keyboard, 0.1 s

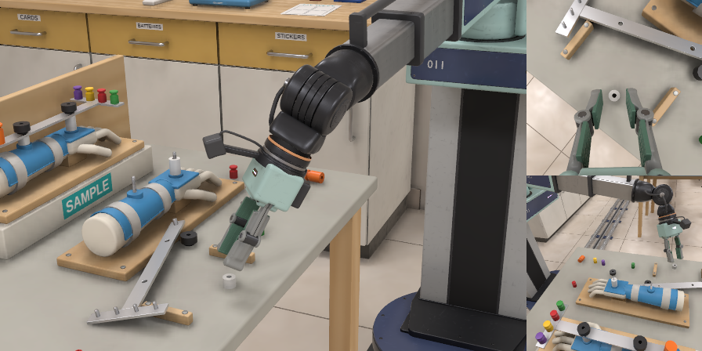R -51 478 940, -49 86 -12, -25 0 97, 31. Camera 516, -1 37 93, 100 2 0

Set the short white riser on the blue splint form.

> a1 f6
